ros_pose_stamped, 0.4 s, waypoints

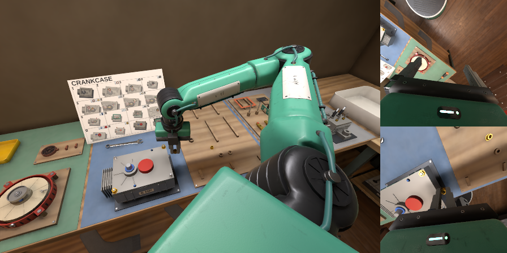R 409 -322 124, 0 -1 -100, -72 -69 0, 12. L 465 315 429, 0 0 -100, 0 100 0, 110. Base. Head -49 42. Camera 109 -63 600, 49 -55 -68, -75 -66 0
right_pose: {position: {x: 0.4095, y: -0.3220, z: 0.1235}, orientation: {x: 0.920, y: -0.392, z: 0.003, w: 0.003}}
right_gripper: {position: 0.0120}
left_pose: {position: {x: 0.4649, y: 0.3154, z: 0.4291}, orientation: {x: 0.000, y: -1.000, z: 0.000, w: 0.001}}
left_gripper: {position: 0.1100}
base: {forward: 0.0000, left: 0.0000, turn_left: 0.000}
head: {pan: -0.849, tilt: 0.739}

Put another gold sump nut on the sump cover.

right_pose: {position: {x: 0.3661, y: -0.2573, z: 0.1307}, orientation: {x: 0.959, y: -0.283, z: 0.000, w: 0.006}}
right_gripper: {position: 0.0000}
left_pose: {position: {x: 0.4648, y: 0.3161, z: 0.4283}, orientation: {x: 0.000, y: -1.000, z: 0.000, w: 0.001}}
base: {forward: 0.0001, left: -0.0001, turn_left: 0.000}
head: {pan: -0.847, tilt: 0.739}
